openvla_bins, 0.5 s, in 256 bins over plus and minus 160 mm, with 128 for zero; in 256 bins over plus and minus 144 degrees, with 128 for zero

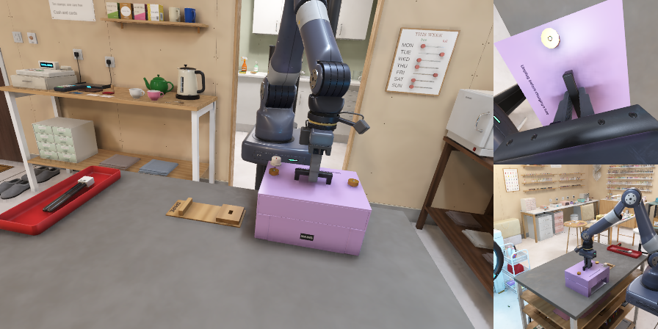R 162 25 678, -6 92 40, -19 38 -91, 16. Base. Camera 1290, 6 -92 -39

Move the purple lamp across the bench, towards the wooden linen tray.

122 113 110 128 128 128 14 128 128 128
